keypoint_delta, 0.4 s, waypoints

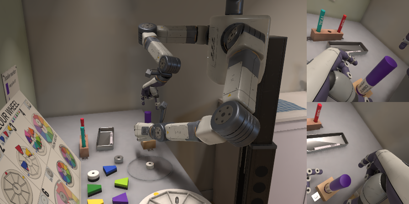R -17 362 1121, -1 100 0, -69 0 73, 55, tips 15 -1 124, 15 94 125, 6 43 74, -10 40 65, -22 40 58. L -32 459 1066, 13 44 89, 99 0 -14, 55, tips 15 1 124, 15 -95 126, 7 -44 73, -10 -40 63, -21 -39 58. Camera 568, 0 30 95, 100 0 0

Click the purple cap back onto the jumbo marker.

R523482516497501503503501497t500499500i500500500m500500501r500500501l500500501 L496481476497499500506499499t500500500i500500500m500499500r500500503l500500501
